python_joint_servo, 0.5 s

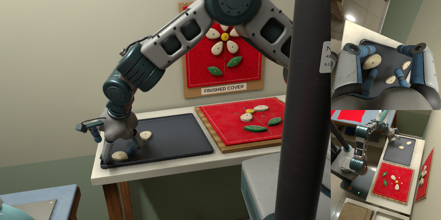R joints -5 -93 43 90 33 27 89, 324 526 26, 45 31 -84, 89 -27 38, 82, tips 0 -50 157, 51 0 157, 0 51 158, -49 0 157. Torso joints 538. Camera -361 307 409, 92 8 -38, 5 -100 -8
arm.servo_j([-0.089, -1.617, 0.745, 1.567, 0.577, 0.474, 1.549])
arm.gripper.move(0.082)
arm.move_thumb(0.000, -0.050, 0.157)
arm.move_index(0.051, 0.000, 0.157)
arm.move_middle(0.000, 0.051, 0.158)
arm.move_ring(-0.049, 0.000, 0.157)
torso.move(0.538)

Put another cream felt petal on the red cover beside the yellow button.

arm.servo_j([-0.088, -1.622, 0.757, 1.575, 0.583, 0.460, 1.552])
arm.gripper.move(0.060)
arm.move_thumb(0.000, -0.039, 0.157)
arm.move_index(0.039, 0.000, 0.157)
arm.move_middle(0.000, 0.039, 0.157)
arm.move_ring(-0.038, 0.000, 0.157)
